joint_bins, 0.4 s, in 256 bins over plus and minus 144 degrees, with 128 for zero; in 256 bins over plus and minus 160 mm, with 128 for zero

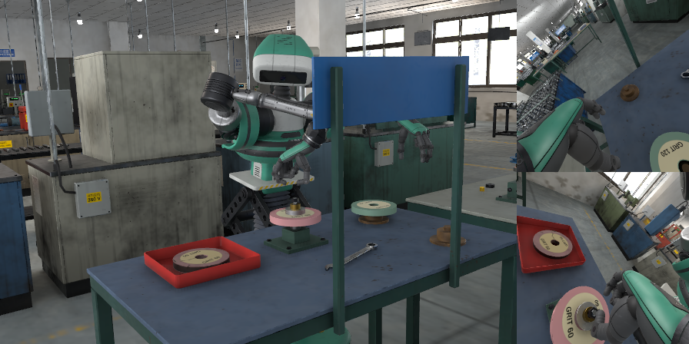R joints -50 141 53 93 119 -111 -172, 443 -263 176, 0 -1 -100, -81 -58 1, 16, tips 17 25 106, 17 69 108, 7 44 74, -10 40 66, -21 39 60. L joints 102 64 -81 123 66 -80 60, 503 192 218, 1 -1 -100, -100 0 -1, 78, tips 15 0 124, 24 -93 126, 6 -94 126, -10 -40 66, -21 -39 59. Torso joints 223. Base. Camera 1604 -1161 475, -82 55 -17, 56 82 -4

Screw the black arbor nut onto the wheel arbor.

128 128 128 128 128 128 128 44 128 128 128 128 128 128 128 128 128 128 128 128 128 128 128 128 128 128 128 128 128 128 208 128 128 128 128 128 128 128 128 128 128 128 128 128 128 128 128 128 128 128
